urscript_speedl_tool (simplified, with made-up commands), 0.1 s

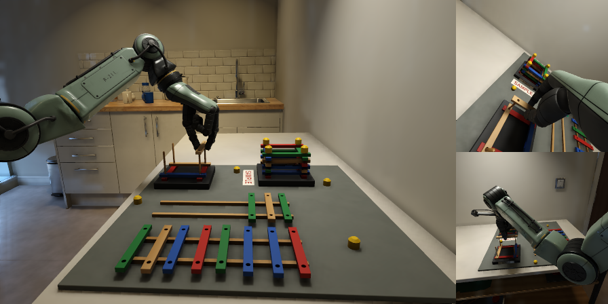R -72 175 731, 0 100 -1, 99 0 -10, 1, tips 20 43 149, 21 70 150, 8 54 76, -14 52 67. Base. Camera 284, 0 26 96, 100 2 0

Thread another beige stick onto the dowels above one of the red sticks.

speedl(in_tool([0.002, 0.002, 0.043, 0.00, 0.00, 0.00]), a=5)
rq_move(254)
set_thumb([0.000, 0.000, 0.000])
set_index([0.000, 0.000, 0.000])
set_middle([0.000, 0.000, 0.000])
set_ring([0.000, 0.000, 0.000])
set_base([0.000, 0.000, 0.00])
